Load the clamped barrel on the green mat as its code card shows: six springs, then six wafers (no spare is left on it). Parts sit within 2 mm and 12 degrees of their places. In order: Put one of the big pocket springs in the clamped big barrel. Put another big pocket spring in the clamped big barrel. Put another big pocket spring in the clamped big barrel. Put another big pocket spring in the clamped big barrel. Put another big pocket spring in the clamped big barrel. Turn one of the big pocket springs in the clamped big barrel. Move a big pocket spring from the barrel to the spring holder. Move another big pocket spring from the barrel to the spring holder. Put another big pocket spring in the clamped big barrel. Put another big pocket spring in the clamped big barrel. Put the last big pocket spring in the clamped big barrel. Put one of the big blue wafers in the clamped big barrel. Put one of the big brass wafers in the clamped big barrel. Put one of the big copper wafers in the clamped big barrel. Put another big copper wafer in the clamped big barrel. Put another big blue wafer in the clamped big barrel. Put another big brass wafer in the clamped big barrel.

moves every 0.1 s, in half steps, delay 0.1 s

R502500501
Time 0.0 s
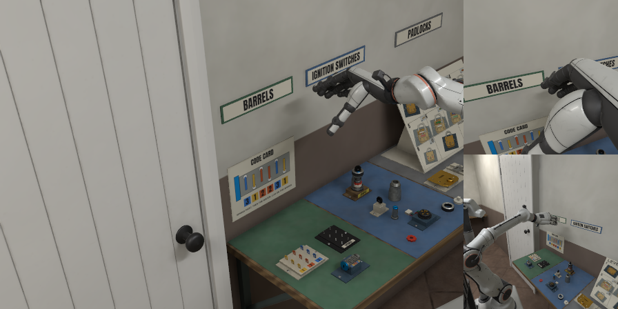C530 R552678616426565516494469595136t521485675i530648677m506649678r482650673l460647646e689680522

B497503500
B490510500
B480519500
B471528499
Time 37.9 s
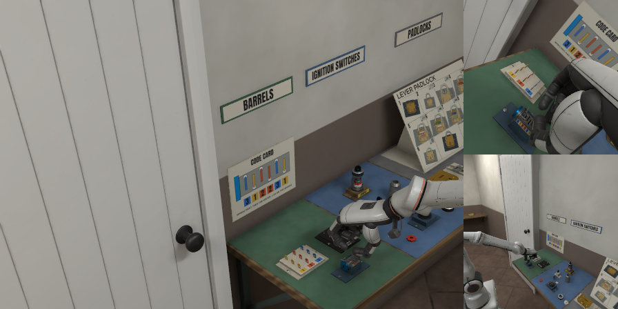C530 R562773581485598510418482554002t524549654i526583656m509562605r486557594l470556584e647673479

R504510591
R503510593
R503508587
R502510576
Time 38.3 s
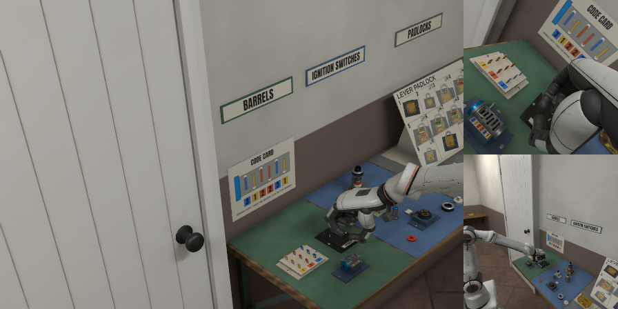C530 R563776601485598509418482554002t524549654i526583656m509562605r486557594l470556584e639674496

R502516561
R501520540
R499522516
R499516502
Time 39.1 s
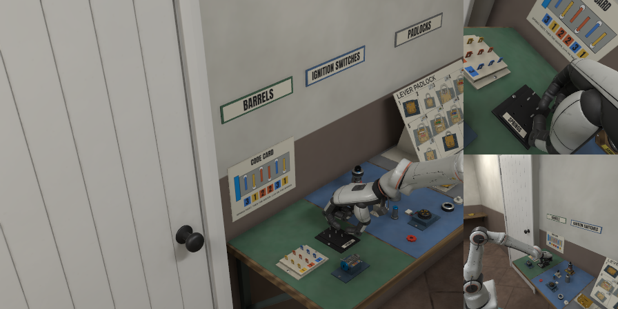C530 R563782615485598510418482554002t524549654i526583656m509562605r486557594l470556584e635677509

R499502496
R498506493
R498506493
R498506493
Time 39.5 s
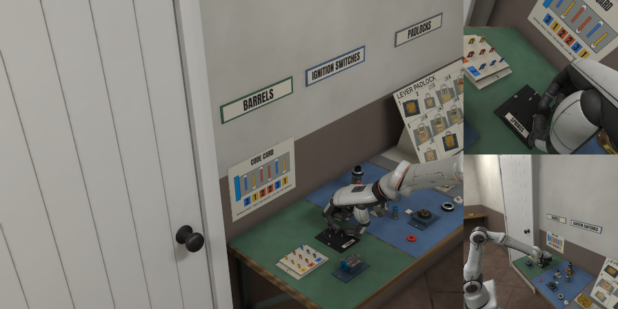C530 R563783615485598510418482554002t524549654i526583656m509562605r486557594l470556584e635677509

R498506493
R498506493
hold
hold
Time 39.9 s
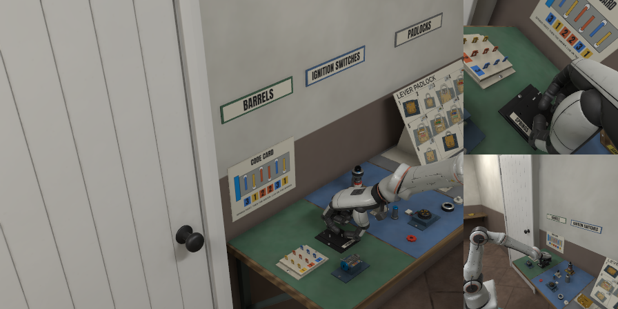C530 R562784613485598511418482554002t524549654i526583656m509562605r486557594l470556584e635677509

hold
Rt500505500i500495500
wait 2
Rt500503500i500495500
hold
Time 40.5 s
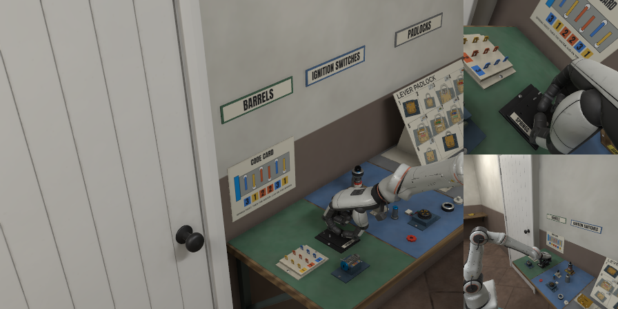C530 R562784613485598510418482554000t524554654i526579657m509562605r486557594l470556584e635677509

Rt500503500i500495500
Rt500503501i500497500
Rt500504500
Rt500501499i500497498r500500499
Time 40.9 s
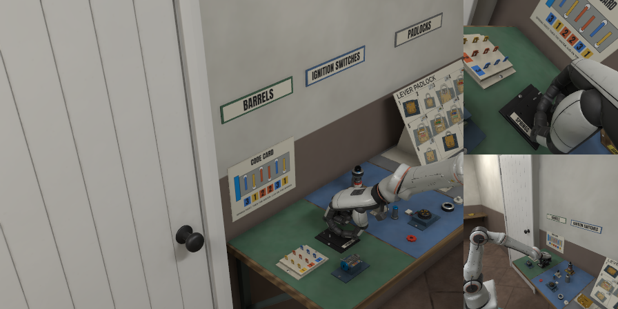C530 R562784613485598510418482554000t524557655i526575657m509562605r486557594l470556584e635677509

Rt501502499i501496498m500500497r500500496l500500498
Rm500500495l500500496
Rr500500496
R502498501t500502499m500500496r500501496l501501497
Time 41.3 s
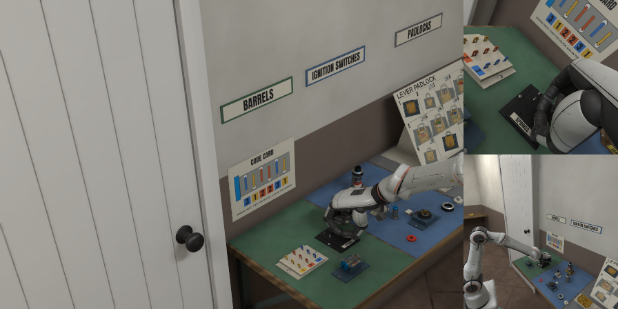C530 R562784613485598511418482554000t524557655i527575657m509562602r486557591l469556582e635677509

R502496501m500500497l501501498
R502494501m500500497r500501497
R502492501l500500499
R502492499
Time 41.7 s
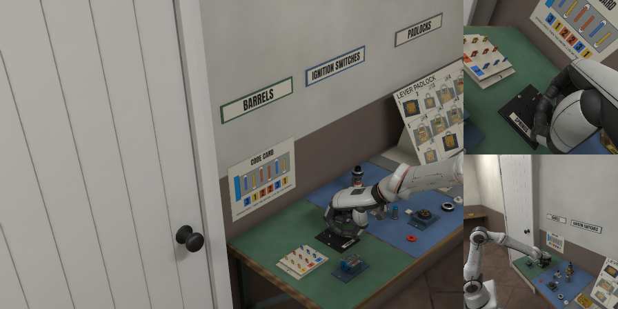C530 R562784614485598510418482554000t524557655i527574657m509562598r486558587l470557579e635677509

R502486499
R502476501
R501468502
R502464501
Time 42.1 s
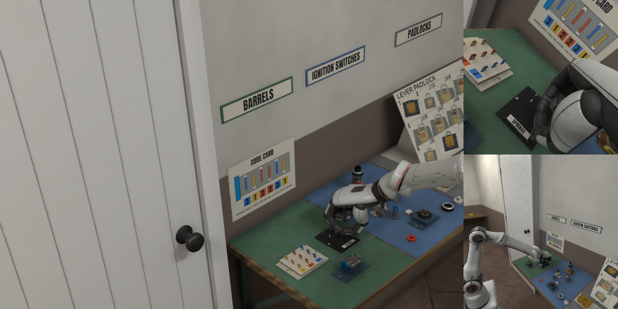C530 R562781614485598511418482554000t524557655i527574657m509562597r486558586l469557578e635676508

R502472499
R502488499
hold
hold
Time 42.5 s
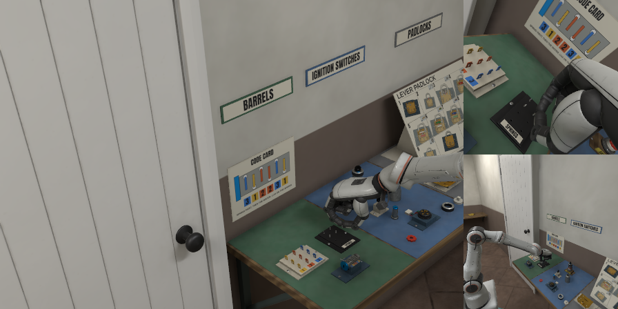C530 R562776614485598511418482554000t524557655i527574657m509562597r486558586l469557578e636676506

R502490488
R502482473
R501480454
R499486439
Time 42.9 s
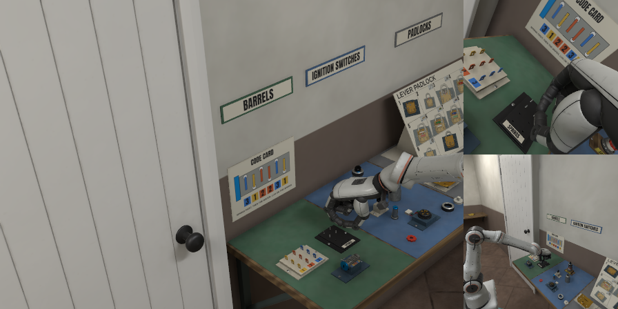C530 R562774611485598511418482554000t524557655i527574657m509562597r486558586l469557578e637675503

R500492429
R500496423
R498498418
R498500418
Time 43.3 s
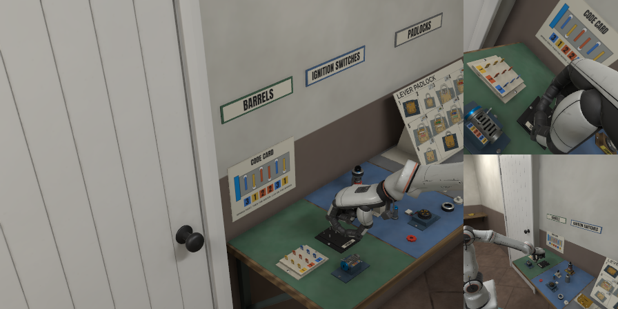C530 R562772594485598511418481554000t524557655i527574657m509562597r486558586l469557578e643673487

R499502427
R499504439
R499510460
R500516479
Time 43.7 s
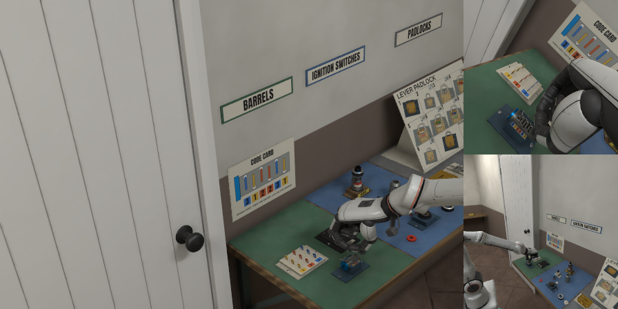C530 R561773580485598511418481554000t524557655i527574657m509562597r486558586l469557578e648673478

R500512494
hold
R502498501
hold
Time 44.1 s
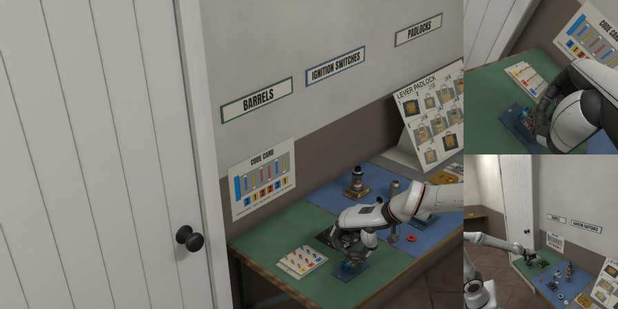C530 R561775578485598511418482554000t524557655i527574657m509562597r486558586l469557578e649674477

hold
R500500500
R500502500
hold
R502502501
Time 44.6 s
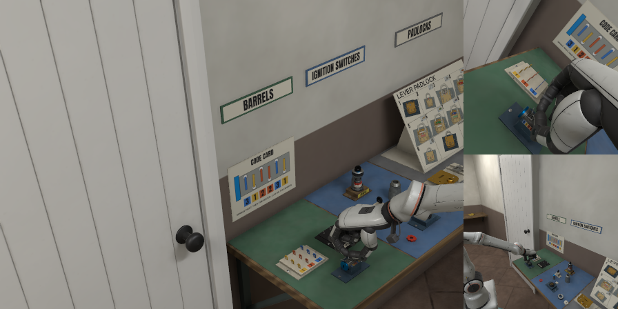C530 R561775578485598510418482554000t524557655i527574657m509562597r486558586l469557578e648674478

R502502501
R502502501
R500502500
R500504500
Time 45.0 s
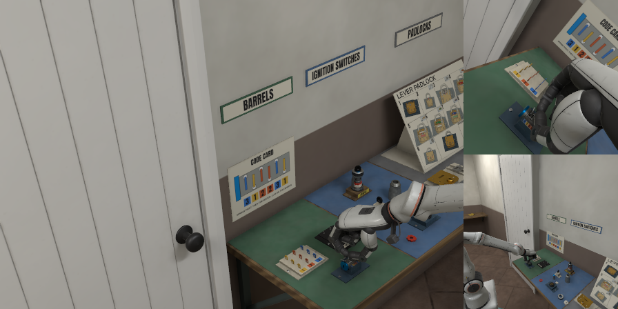C530 R561776578485598510418482554000t524557655i527574657m509562597r486558586l469557578e648673478

R502504501
R502504499
hold
hold
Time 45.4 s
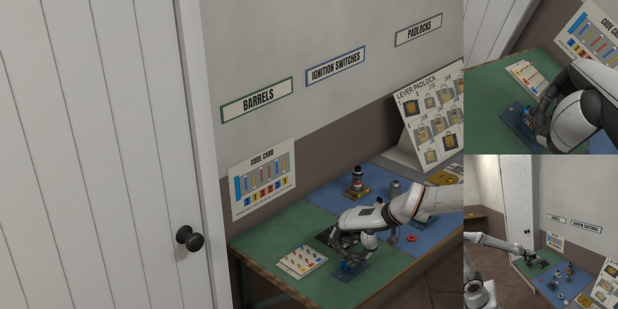C530 R561777578485598510418482554000t524557655i527574657m509562597r486558586l469557578e648673478

hold
Rt500501499i500500499m500500503r500500503l501500502
Rt500499500i500501500l501498504
Rt500494500i499506500m500501505l501498504
